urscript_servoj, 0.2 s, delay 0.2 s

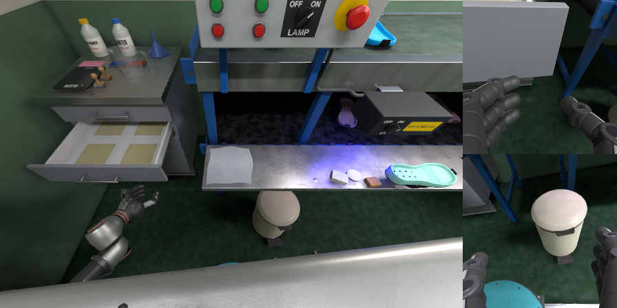R joints -40 49 -57 110 -82 -59 -144, 170 -251 595, 80 3 -60, -5 -99 -12, 126, tips 0 -75 145, 23 74 147, 0 74 147, -23 74 147. L joints -21 40 -23 104 -20 -13 141, 486 333 619, 82 -26 -51, -30 -95 0, 51, tips 0 36 145, 23 -32 147, 0 -32 147, -23 -32 147. Torso joints 614. Base. Head -6 53. Camera 124 -7 1336, 60 -6 -79, -10 -100 0
servoj([-0.7030, 0.8585, -0.9880, 1.9123, -1.4261, -1.0231, -2.5190]) # right
rq_move(0) # right
set_thumb([0.000, -0.075, 0.145]) # right
set_index([0.023, 0.074, 0.147]) # right
set_middle([0.000, 0.074, 0.147]) # right
set_ring([-0.023, 0.074, 0.147]) # right
servoj([-0.3650, 0.6944, -0.3990, 1.8065, -0.3518, -0.2275, 2.4688]) # left
rq_move(152) # left
set_thumb([0.000, 0.036, 0.145]) # left
set_index([0.023, -0.032, 0.147]) # left
set_middle([0.000, -0.032, 0.147]) # left
set_ring([-0.023, -0.032, 0.147]) # left
set_torso([0.614])
set_base([0.000, 0.000, 0.0000])
set_head([-0.0995, 0.9181])

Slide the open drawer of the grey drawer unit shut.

servoj([-0.3284, 0.7133, -0.4130, 1.8379, -0.3110, -0.3346, 2.4936]) # left
rq_move(154) # left
set_thumb([0.000, 0.034, 0.145]) # left
set_index([0.023, -0.033, 0.147]) # left
set_middle([0.000, -0.033, 0.147]) # left
set_ring([-0.023, -0.033, 0.147]) # left
set_base([0.000, 0.000, 0.0001])
